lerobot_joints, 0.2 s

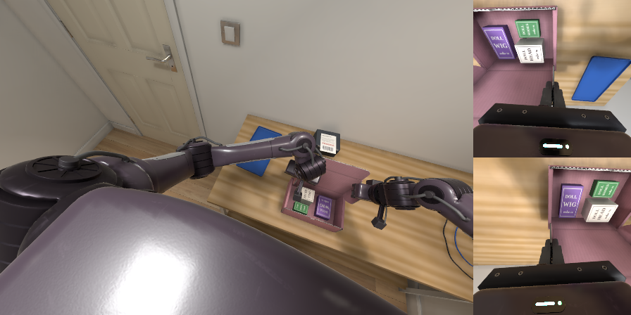R joints 62 58 -87 97 -50 -24 105, 527 -260 175, 34 7 -94, -23 97 0, 2. L joints 43 7 -62 78 -70 -67 128, 504 -44 175, 37 0 -93, 0 100 0, 2. Torso joints 868. Head 27 58. Camera 118 29 814, 46 24 -85, 46 -89 0
{"right_j1.pos": 61.9, "right_j2.pos": 57.8, "right_j3.pos": -86.7, "right_j4.pos": 96.6, "right_j5.pos": -50.0, "right_j6.pos": -23.9, "right_j7.pos": 105.0, "right_grip.pos": 2, "left_j1.pos": 42.8, "left_j2.pos": 6.8, "left_j3.pos": -61.7, "left_j4.pos": 77.7, "left_j5.pos": -69.8, "left_j6.pos": -67.2, "left_j7.pos": 128.1, "left_grip.pos": 2, "t1.pos": 867.7, "pan.pos": 27.4, "tilt.pos": 58.2}

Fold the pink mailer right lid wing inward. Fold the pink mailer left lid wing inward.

{"right_j1.pos": 59.7, "right_j2.pos": 60.2, "right_j3.pos": -88.3, "right_j4.pos": 101.8, "right_j5.pos": -43.1, "right_j6.pos": -30.5, "right_j7.pos": 110.9, "right_grip.pos": 0, "left_j1.pos": 41.3, "left_j2.pos": 6.2, "left_j3.pos": -65.1, "left_j4.pos": 79.3, "left_j5.pos": -64.2, "left_j6.pos": -73.5, "left_j7.pos": 133.2, "left_grip.pos": 0, "t1.pos": 867.3, "pan.pos": 27.4, "tilt.pos": 58.2}
